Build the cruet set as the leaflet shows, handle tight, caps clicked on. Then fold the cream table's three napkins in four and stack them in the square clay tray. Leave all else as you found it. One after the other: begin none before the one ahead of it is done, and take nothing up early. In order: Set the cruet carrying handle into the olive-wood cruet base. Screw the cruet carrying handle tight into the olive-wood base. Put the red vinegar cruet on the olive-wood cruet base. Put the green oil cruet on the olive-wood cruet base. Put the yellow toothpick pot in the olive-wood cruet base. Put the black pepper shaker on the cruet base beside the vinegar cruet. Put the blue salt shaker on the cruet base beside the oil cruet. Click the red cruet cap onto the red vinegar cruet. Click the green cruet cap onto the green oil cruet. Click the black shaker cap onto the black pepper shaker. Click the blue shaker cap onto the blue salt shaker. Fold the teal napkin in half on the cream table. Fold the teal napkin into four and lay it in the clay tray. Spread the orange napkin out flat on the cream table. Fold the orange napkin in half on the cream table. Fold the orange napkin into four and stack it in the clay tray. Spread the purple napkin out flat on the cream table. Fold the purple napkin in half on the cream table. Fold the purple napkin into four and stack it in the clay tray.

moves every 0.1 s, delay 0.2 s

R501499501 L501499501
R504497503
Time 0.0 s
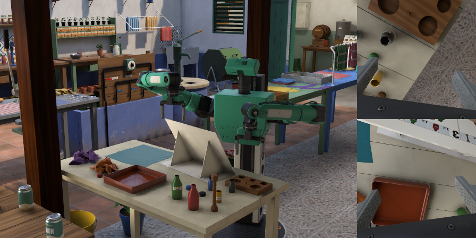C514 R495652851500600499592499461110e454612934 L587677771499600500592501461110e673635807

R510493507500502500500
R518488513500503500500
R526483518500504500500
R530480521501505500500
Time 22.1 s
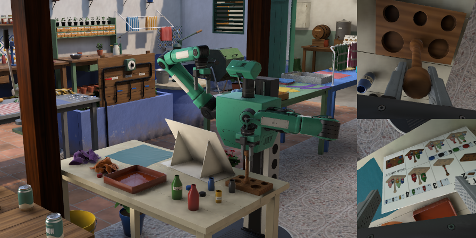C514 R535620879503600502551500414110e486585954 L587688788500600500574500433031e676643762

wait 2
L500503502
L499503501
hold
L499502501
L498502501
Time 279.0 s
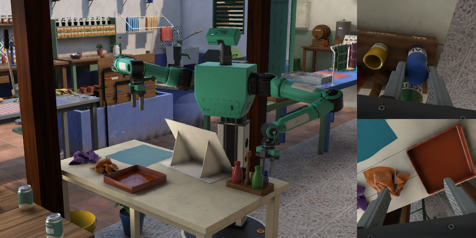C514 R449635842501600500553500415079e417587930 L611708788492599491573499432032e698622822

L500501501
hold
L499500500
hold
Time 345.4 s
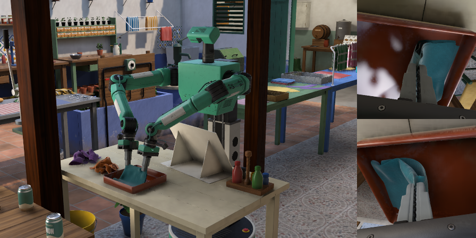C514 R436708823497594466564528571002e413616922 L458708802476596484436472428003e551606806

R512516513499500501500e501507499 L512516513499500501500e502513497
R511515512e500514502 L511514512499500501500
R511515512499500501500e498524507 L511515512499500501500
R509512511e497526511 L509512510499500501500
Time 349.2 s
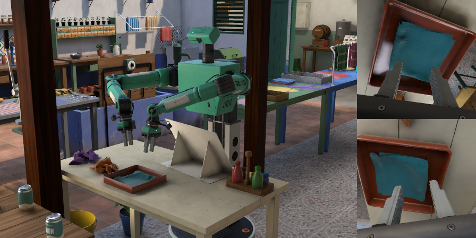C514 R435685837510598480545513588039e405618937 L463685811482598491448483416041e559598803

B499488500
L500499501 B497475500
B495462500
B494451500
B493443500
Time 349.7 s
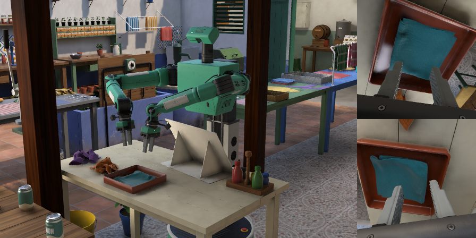C514 R433685840509598481545513588039e401618941 L461685814482598492448483416041e556598806

B493437500
B493435500
B493436500
B493440499
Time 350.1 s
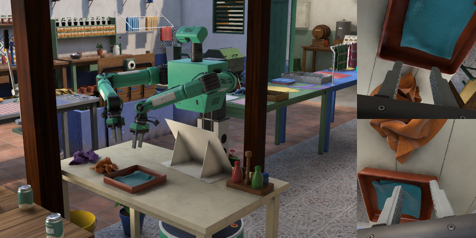C514 R416685858510598480545514588039e386618958 L444685832482598491448483416041e540598823

B493447499
B494456499
B496467500
B498480500
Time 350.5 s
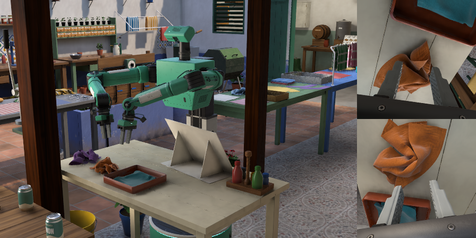C514 R398685877510597480545514588039e368618976 L426685850483598491448483416041e523598841

hold
hold
hold
hold
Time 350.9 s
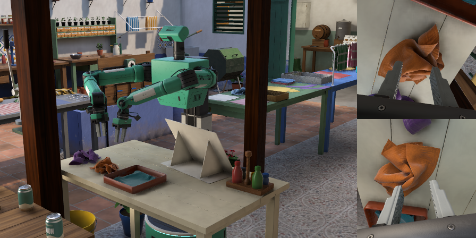C514 R392685884510597480545514588039e362618983 L419685857483598491448483416041e517598848

hold
hold
hold
hold
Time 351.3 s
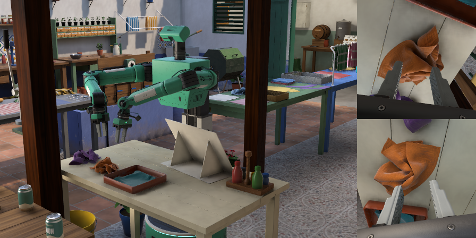C514 R392685883510598480545514588039e362618983 L420685857482598491448483416041e516598848

R503504501501502501500 L502503496500501499500
R504510502503503501497 L502508492499503499500
R505517504506505502500 L503514486499504498500
R506521504507507502497 L504517481499505497500
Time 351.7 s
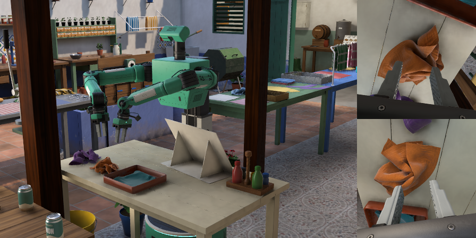C514 R392685883509598480546513588039e362618983 L420685856483598491447483417041e516598848

R508524504508508503500 L504519478499506496500
R508525504508508503500 L504520478498506496500
R508524505507508503500 L504519480498505497500
R507521505506507503497 L504517482499505497500
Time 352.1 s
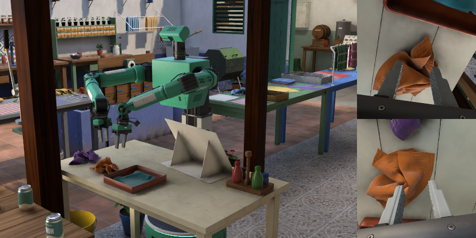C514 R395694884505599489554507584035e365620977 L421692849486599491441485421041e516604848

R505515504505505502500 L503512487499504498500e494509502
R504510503504503501500 L502508491499503499500
R502505502502502501500
hold
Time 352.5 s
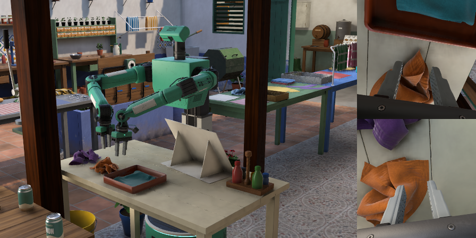C514 R397703886501600498561501579032e368624972 L423700841490599491435486425041e514609848

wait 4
R500499501 L500499501
hold
L500499501
hold
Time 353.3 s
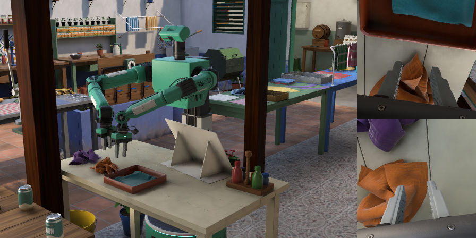C514 R397705886500600500563500578032e369624971 L423701840490599490434486426041e514609848

hold
R500503501 L499502501501500499500
R501506502500501500497 L496506502502500498497
R501511502500502500500 L493512502503500497500
R501513502500503500500 L491515502504500496500
R501515502500503500500 L491517501505500495500
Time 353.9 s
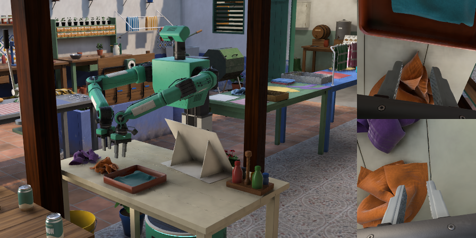C514 R397706886500600500563500578029e369625971 L422702840492599491434488426038e512610849

R501516502500502500500 L491517501505500495500
R501517502500502500500 L493519501503500496500
R501516502 L496520502
R501516501 L499521502e489515508
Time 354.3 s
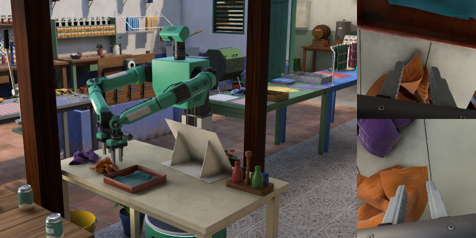C514 R398713887500600500566500575029e370629971 L418709840499600498433498426038e504618853

R501516501 L501520501500500500500e492515507
R500515501 L501519500e493516507
R500513501 L501517501e494516506
R501510501 L501513501e494511506
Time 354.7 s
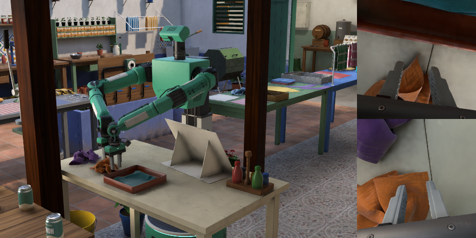C514 R398720887500600501567500574029e371633970 L417718840501600500433500426038e500624855

R501506501 L501509501
R501503500 L501503500
hold
R501499501
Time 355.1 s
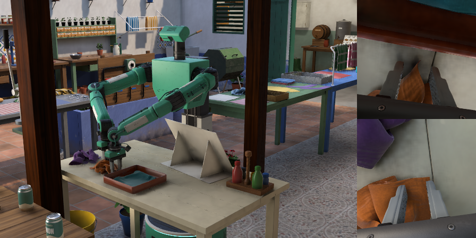C514 R398725887500600500567500574029e372635970 L416725840501600500433500426038e499628857

hold
L501499501
R501500501 L501500501
R501502500 L501502501
